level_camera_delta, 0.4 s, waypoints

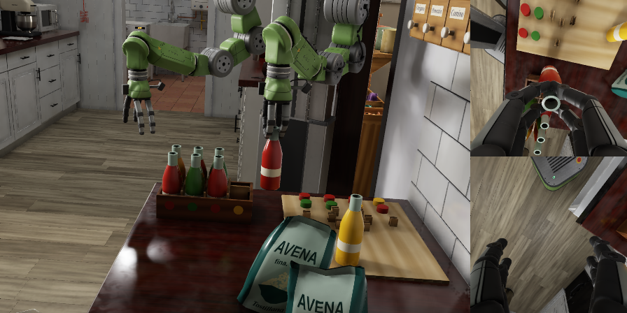R -293 440 1515, 0 100 0, 53 0 -85, 126, tips 18 -74 147, 18 74 147, -18 74 147, -18 -74 147. L 122 356 1211, 1 100 0, 14 0 -99, 0, tips 19 7 145, 18 -2 145, -18 -2 146, -18 7 146. Base. Camera 604, 2 33 94, 100 -6 0

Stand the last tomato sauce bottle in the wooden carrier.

R500500500i500500500m500500500 L420498549500521500500t499471480i500542464m500543463r500457465
